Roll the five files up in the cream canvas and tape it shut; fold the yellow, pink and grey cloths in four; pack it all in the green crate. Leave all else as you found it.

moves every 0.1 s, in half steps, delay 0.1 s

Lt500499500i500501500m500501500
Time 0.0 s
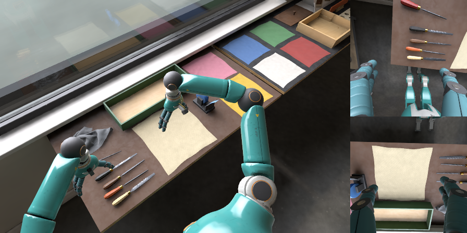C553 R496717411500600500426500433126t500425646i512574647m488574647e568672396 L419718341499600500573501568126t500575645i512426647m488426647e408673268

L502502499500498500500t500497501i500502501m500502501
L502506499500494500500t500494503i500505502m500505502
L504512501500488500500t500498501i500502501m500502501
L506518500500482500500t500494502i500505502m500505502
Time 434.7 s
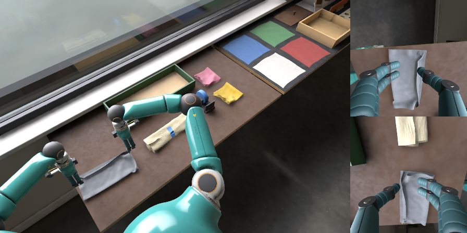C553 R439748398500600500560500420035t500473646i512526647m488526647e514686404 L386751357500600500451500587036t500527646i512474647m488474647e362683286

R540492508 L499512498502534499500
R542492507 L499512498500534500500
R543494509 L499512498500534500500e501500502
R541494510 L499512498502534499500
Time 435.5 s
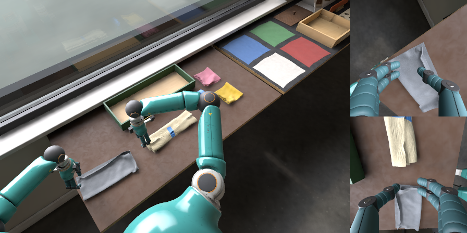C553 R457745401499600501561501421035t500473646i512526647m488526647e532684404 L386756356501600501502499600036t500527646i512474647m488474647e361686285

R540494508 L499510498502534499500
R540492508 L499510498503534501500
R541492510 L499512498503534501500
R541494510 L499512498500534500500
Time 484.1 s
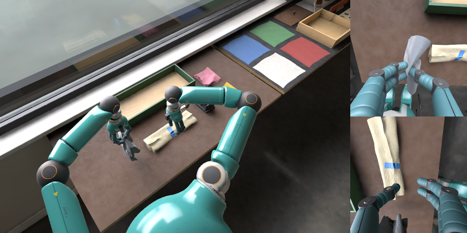C553 R496739414500600500562500422035t500473646i512526647m488526647e570680401 L439728393500600499579500562000t500507643i512491645m488491645e402678328

B506473500
B507471500
B508468501
B508467501
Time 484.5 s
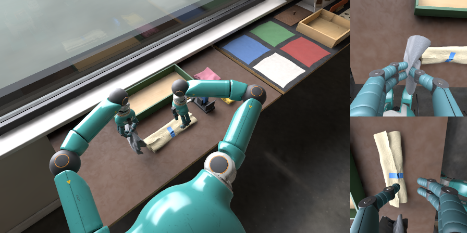C553 R504739424500600500562500422035t500473646i512526647m488526647e577680410 L446728402500600499579500562000t500507643i512491645m488491645e409678337

B509465500
B509464500
B509463501
B509462501
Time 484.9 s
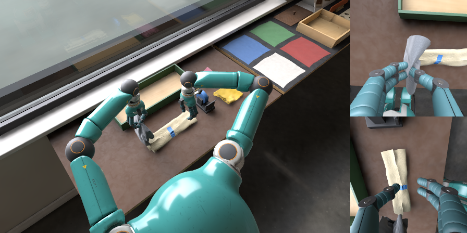C553 R513739437500600500562500422035t500473646i512526647m488526647e587680423 L455728415500600499579500562000t500507643i512491645m488491645e419678350

B509462500
B509462500
B510461501
B510461501
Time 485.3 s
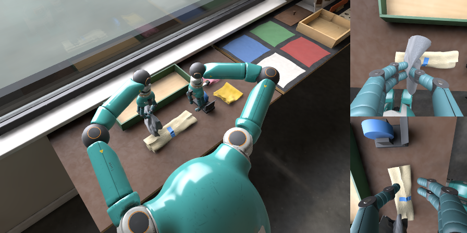C553 R524739450500600500562500422035t500473646i512526647m488526647e597680436 L466728428500600499579500562000t500507643i512491645m488491645e429678363

B509462501
B509464500
B509465500
B508466500
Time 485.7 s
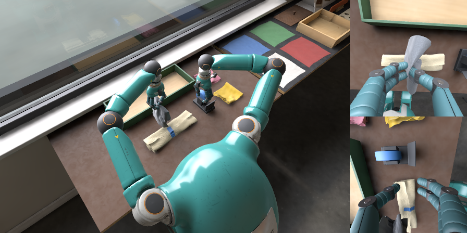C553 R534739464500600500562500422035t500473646i512526647m488526647e607680450 L476728442500600499578501562000t500507643i512491645m488491645e440678377

B508467501
B508469501
B507471501
B506474500
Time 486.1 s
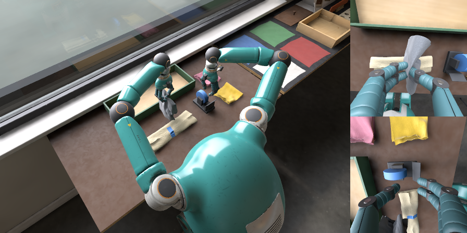C553 R543739476500600500563500422035t500473646i512526647m488526647e616680463 L485728454500600499578501562000t500507643i512491645m488491645e449678389

B506476500
B505479500
B505482500
B504485500
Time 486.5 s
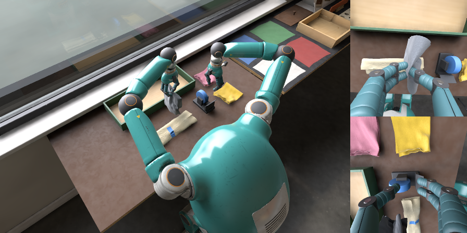C553 R550739485500600500563500422035t500473646i512526647m488526647e623680471 L492728463500600499578501562000t500507643i512491645m488491645e455678397

B503487500
B502490501
B501494500
hold
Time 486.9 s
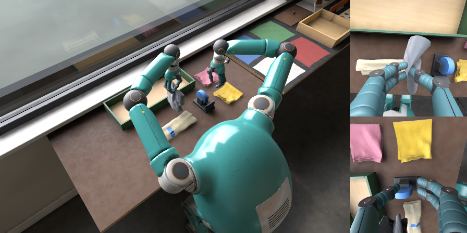C553 R553739490500600500563500422035t500473646i512526647m488526647e627680476 L495728467500600499578501562000t500507643i512491645m488491645e459678402

hold
hold
hold
hold
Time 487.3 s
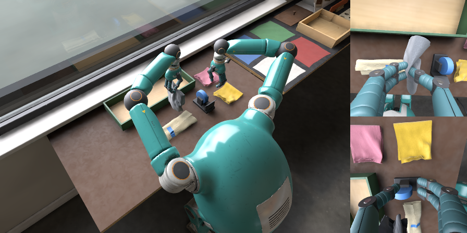C553 R553739490500600500563500422035t500473646i512526647m488526647e627680476 L496728468500600499578500562000t500507643i512491645m488491645e459678402

hold
hold
hold
hold
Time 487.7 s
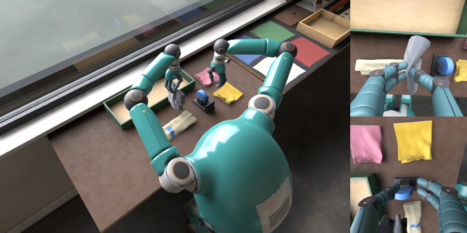C553 R553739490500600500563500422035t500473646i512526647m488526647e627680476 L496728468500600499578500562000t500507643i512491645m488491645e459678402

hold
hold
hold
hold
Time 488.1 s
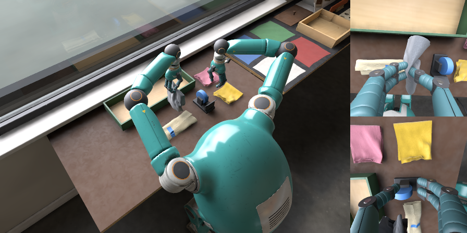C553 R554739490500600500563500422035t500473646i512526647m488526647e627680476 L496728468500600499578500562000t500507643i512491645m488491645e459678402

hold
hold
hold
hold
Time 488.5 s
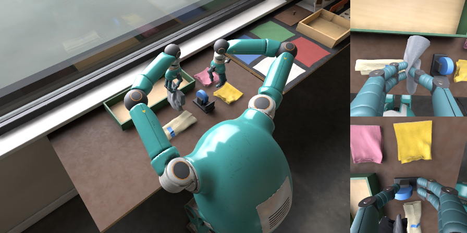C553 R554739490500600500563500422035t500473646i512526647m488526647e627680476 L496728468500600499578500562000t500507643i512491645m488491645e459678402

hold
hold
hold
L490496503501500497500
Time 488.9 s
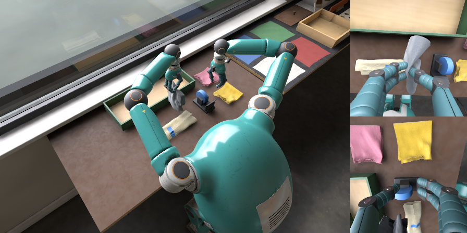C553 R554739490500600500563500422035t500473646i512526647m488526647e627680476 L496728468500600499578500562000t500507643i512491645m488491645e459678402

L479492507503500497500
L468488510506500494500
L459486511508500491500
L454486513508500491500
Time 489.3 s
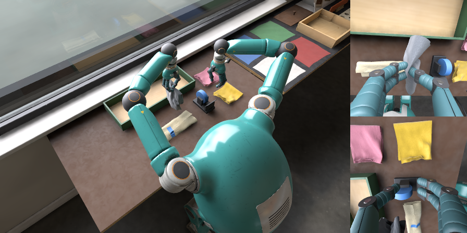C553 R554739490500600500563500422035t500473646i512526647m488526647e627680476 L492727469503600502578497562000t500507643i512491645m488491645e457678401

L450488514508500491500
L448492515508500491500
L447496513508500491500
L446498509508500493500
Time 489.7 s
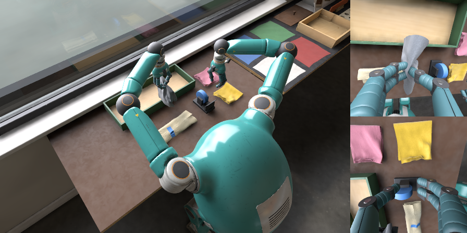C553 R554739490500600500563500422035t500473646i512526647m488526647e627680476 L481724472510599507578488562000t500507643i512491645m488491645e451679398

L442500508506500494500
L441500506504500494500
L441500506504500494500
L441500506506500494500
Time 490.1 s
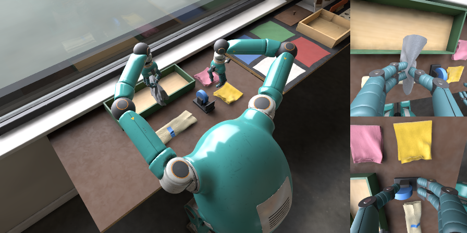C553 R554739490500600500563500422035t500473646i512526647m488526647e627680476 L469724474515598512577481561000t500507643i512491645m488491645e447682395

L439502507506500494500
L441502506505498496500
L448502508505500496500
L453500511504500494500
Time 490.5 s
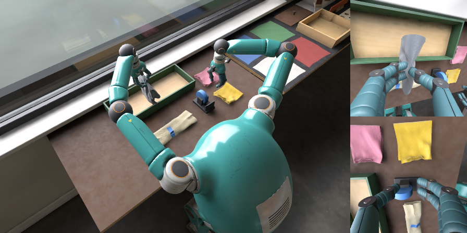C553 R553739490500600500563500422035t500473646i512526647m488526647e627680476 L456724476520597516576475560000t500507643i512491645m488491645e444684393

L458502513506500494500
L462510519508500491500
L465520522511500488500
L473536519513500488500
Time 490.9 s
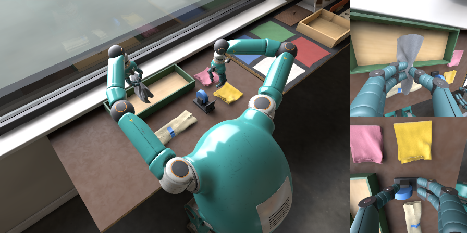C553 R554739490500600500563500422035t500473646i512526647m488526647e627680476 L446725479526595520574468559000t500507643i512491645m488491645e447686396

L475548514512498486500
L482550508510498486500
L490546501510500491500
L495536497508500493500
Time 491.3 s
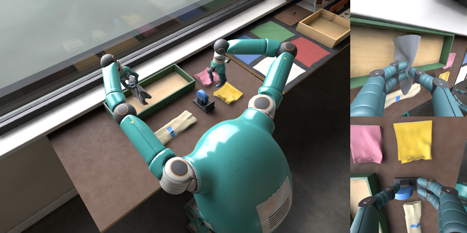C553 R553739490500600500563500422035t500473646i512526647m488526647e627680476 L442735483536589528570455556000t500507643i512491645m488491645e446693397

L497526497504500494500
L497512499
hold
hold
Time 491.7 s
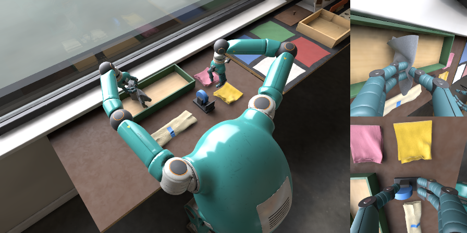C553 R553739490500600500563500422035t500473646i512526647m488526647e627680476 L441741482539587531568450554000t500507643i512491645m488491645e443698394

L500500500
hold
hold
hold
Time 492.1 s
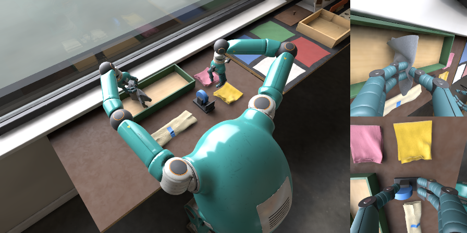C553 R554739490500600500563500422035t500473646i512526647m488526647e627680476 L441741482539587531568450554000t500507643i512491645m488491645e443698394

hold
hold
hold
hold
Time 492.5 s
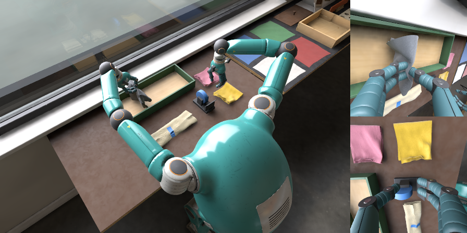C553 R554739490500600500563500422035t500473646i512526647m488526647e627680476 L441741482539587531568450554000t500507643i512491645m488491645e443697394

hold
hold
L509500510
L518500517
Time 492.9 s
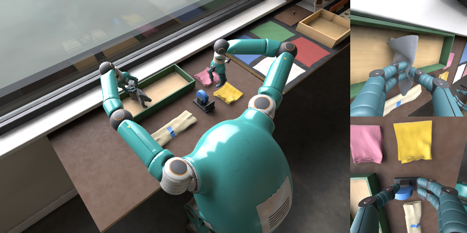C553 R553739490500600500563500422035t500473646i512526647m488526647e627680476 L441741482539587531568450554000t500507643i512491645m488491645e443697394

L524500524
L526500528
L522500524
L519500519
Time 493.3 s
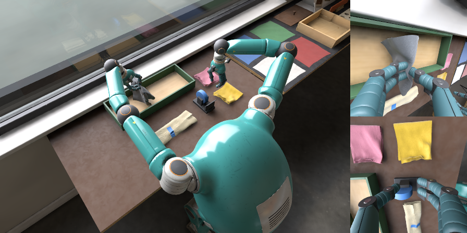C553 R554739490500600500563500422035t500473646i512526647m488526647e627680476 L446741488539587531568450554000t500507643i512491645m488491645e449697399

L511502513
L504504505
L494510494
L481518485
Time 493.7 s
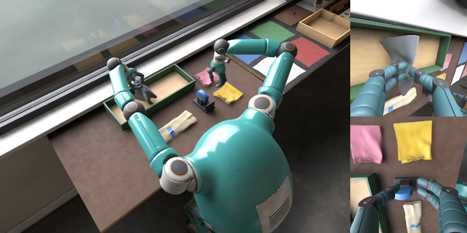C553 R554739490500600500563500422035t500473646i512526647m488526647e627680476 L449741490539587531568450554000t500507643i512491645m488492645e455696403

L475520481
L477518480
L479516479
L477514482
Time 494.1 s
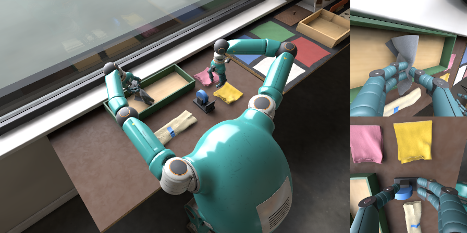C553 R554739490500600500563500422035t500473646i512526647m488526647e627680476 L443745486539587531568450554000t500507643i512491645m488492645e448699398

L477512482
L477514482
L477516480
L479516481498500501500
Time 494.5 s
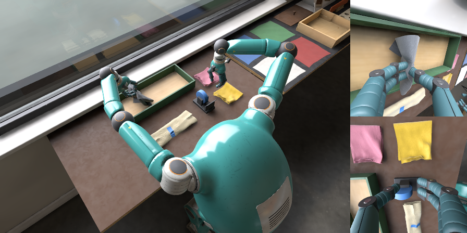C553 R554739490500600500563500422035t500473646i512526647m488526647e627680476 L438749482539587531568450554000t500507643i512491645m488492645e443701394

L479516481497500503500
L481518485496500506500
L481518485496500506500
L480518483496500506500
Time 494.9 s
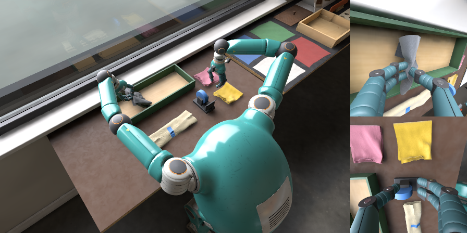C553 R554739490500600500563500422035t500473646i512526647m488526647e627680476 L434752478537588529569453555000t500507643i512491645m488491645e441703392

L482518485496500506500
L485518486496500506500
L488516489497500505500
L491512492497500503500
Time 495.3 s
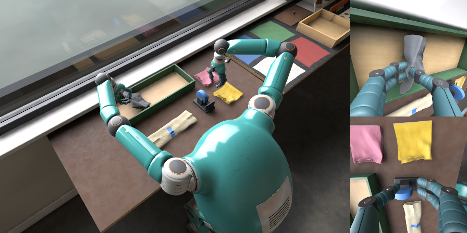C553 R554739490500600500563500422035t500473646i512526647m488526647e627680476 L430756475533591526571458556000t500507643i512491645m488491645e439704390

hold
L498500501
hold
hold
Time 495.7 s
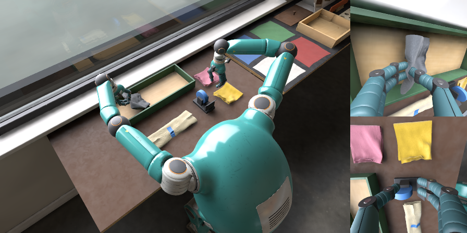C553 R554739490500600500563500422035t500473646i512526647m488526647e627680476 L429757474532591525572459557000t500507643i512491645m488491645e439704390

L499504498499500503500
L496508495496500506500
L491512492492500509500
L489514493491500511500
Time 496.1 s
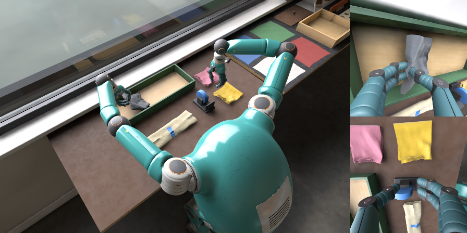C553 R554739490500600500563500422035t500473646i512526647m488526647e627680476 L428759473529593523573463558000t500507643i512491645m488491645e439704390

L489518491491500511500
L486518488490500514500
L486518488488500514500
L488518489488500514500
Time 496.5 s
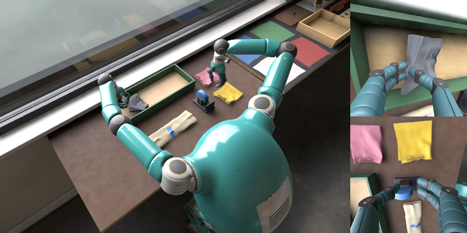C553 R553739490500600500563500422035t500473646i512526647m488526647e627680476 L425762471520597516576474560000t500507643i512491645m488491645e441704392

L489518491488500514500
L489518491488500516500
L489518491485500519500
L489518493481500521500
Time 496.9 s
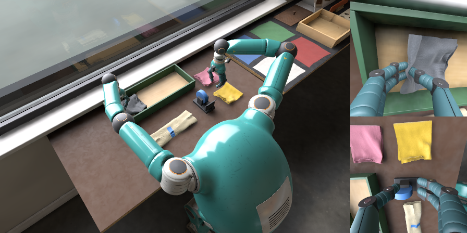C553 R554739490500600500563500422035t500473646i512526647m488526647e627680476 L422767469508599507578489562000t500507643i512491645m488491645e443704394

L491516492481500521500
L491514492483502520500
L492510494488500516500
L497508497491500511500
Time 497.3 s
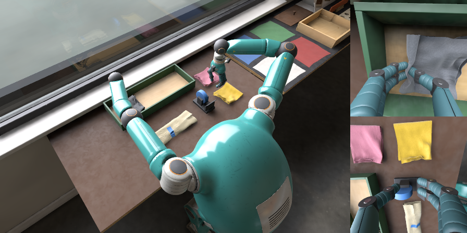C553 R554739490500600500563500422035t500473646i512526647m488526647e627680476 L419770467493600494578509562000t500507643i512491645m488491645e451705401

L497504499
L500502500499500503500
hold
hold
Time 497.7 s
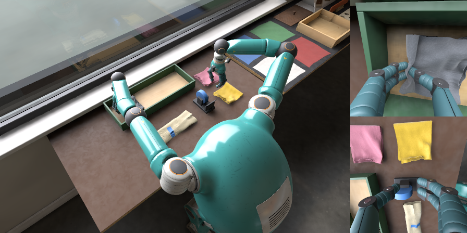C553 R554739490500600500563500422035t500473646i512526647m488526647e627680476 L419770466489599491578514561000t500507643i512491645m488491645e455706403

L500500500
Lt500492497i500506498m500506498
Lt500494498i500505499m500505499
L501498502t500495498i500504498m500504499
Lt500499499i500502499m500502499
Lt500504501i500498500m500498500
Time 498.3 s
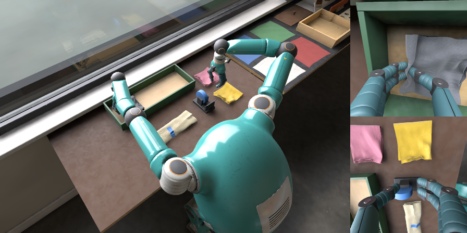C553 R553739490500600500563500422035t500473646i512526647m488526647e627680476 L419770466489599491578514561000t500508644i512491646m488491646e455706403

Lt500506502i500497501m500496501
L502500499t500508502i500494501m500493501
Lt500506501m500495501
L500500500t500503500i500497500
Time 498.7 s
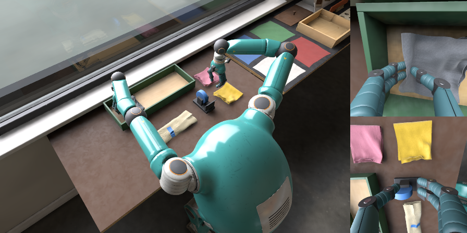C553 R554739490500600500563500422035t500473646i512526647m488526647e627680476 L419770467489599491578514561008t500513645i512488646m488488646e455706403

hold
L501498502t500502500i500498500m500498500
hold
Lt500502500i500498500m500498500
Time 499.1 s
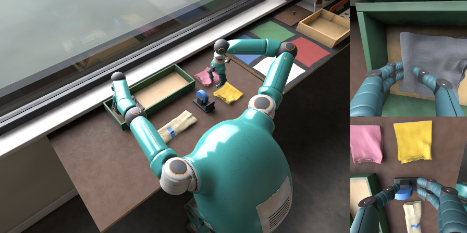C553 R554739490500600500563500422035t500473646i512526647m488526647e627680476 L419770467489599491578514561015t500517645i512485646m488485647e455706403

hold
Lt500503500i500497500m500497500
L503500501
hold
hold
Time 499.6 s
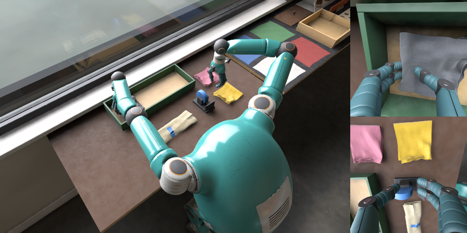C553 R554739490500600500563500422035t500473646i512526647m488526647e627680476 L419770467489599491578514561022t500520646i512481647m488481647e456706403

L500498500t500503500i500497500m500497500
hold
Lt500502500i500498500
hold
hold
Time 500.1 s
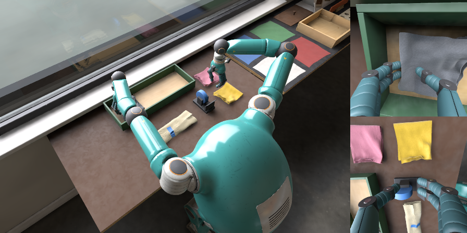C553 R554739490500600500563500422035t500473646i512526647m488526647e627680476 L420770467489599491578514561028t500523646i512478647m488478647e456706403

hold
L500494500
L499486498501500497500i500499500
L497480497
L496476495503500497500t500501500i500499500m500499500
L501472496503500495500
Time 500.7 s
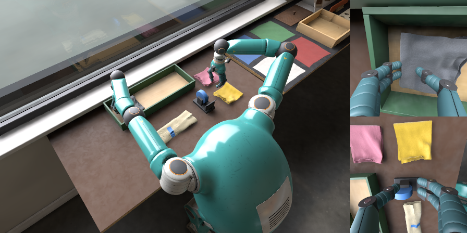C553 R554739490500600500563500422035t500473646i512526647m488526647e627680476 L419767466490599492578513562028t500523646i512477647m488478647e453704402

L501468496503500495500t500502500i500499500m500498500
L505470496504500494500
L504470494504500494500i500498500
L506474492504500494500t500501500i500499500m500499500
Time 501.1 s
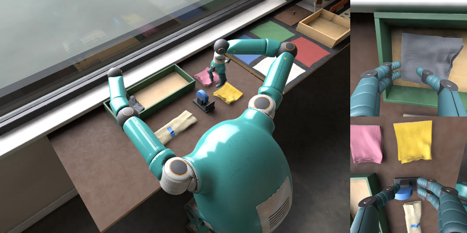C553 R554739490500600500563500422035t500473646i512526647m488526647e627680476 L420761466493600495578509562031t500525646i512477647m488476647e447700398

L510476493i500499500m500499500
L509480495503500497500
L508484498
L503492497501500497500
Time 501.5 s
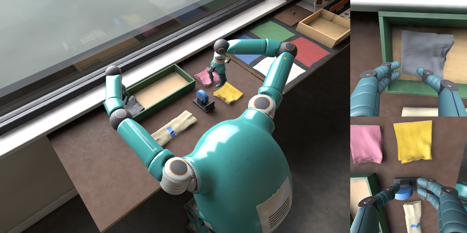C553 R554739490500600500563500422035t500473646i512526647m488526647e627680476 L421755464496600497579504562033t500526646i512475647m488475647e442697393

hold
hold
hold
R502500512500494500500 L503496495500496500500t500501500i500499500m500499500
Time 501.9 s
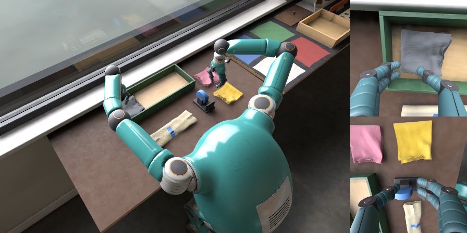C553 R554739490500600500563500422035t500473646i512526647m488526647e627680476 L422754464497600498579503562033t500526646i512475647m488475647e441696392

R504502526500486500500m500499500 L507490489500490500500t500503500i500497500m500497500
R508504539500478500500 L511482482500486500500
R510504549500472500500i500499500 L515478476501484497500t500503500i500497500m500497500
R509504556500470500500 L516476472501480497500t500503500i500497500m500497500
